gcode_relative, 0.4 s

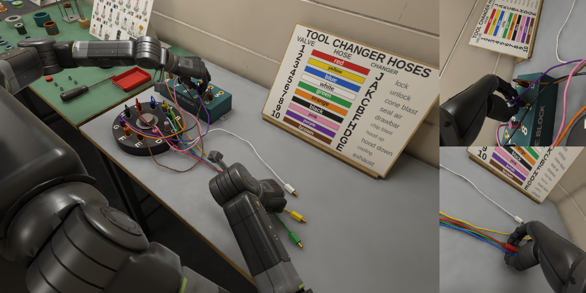R 375 -252 15, 1 0 -100, 94 -33 1, 24, tips 15 27 124, 24 65 126, 6 68 124, -10 40 66, -22 39 59. L 583 149 101, 41 15 -90, -67 72 -19, 6, tips 14 -35 124, 25 -57 126, 6 -54 125, -10 -43 56, -22 -42 51. Base. Camera 17 -406 645, 53 43 -73, 64 -77 0

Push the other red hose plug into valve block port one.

T1 G91 G1 X0.0 Y0.0 Z0.0 A0.0 B0.0 C0.0 S18.0
T1 M100 (thumb) 0.1 4.0 0.1
T1 M100 (index) 0.2 1.0 -0.2
T1 M100 (middle) 0.0 1.1 0.8
T2 G91 G1 X0.0 Y0.0 Z0.0 A0.0 B0.0 C0.0 S0.0
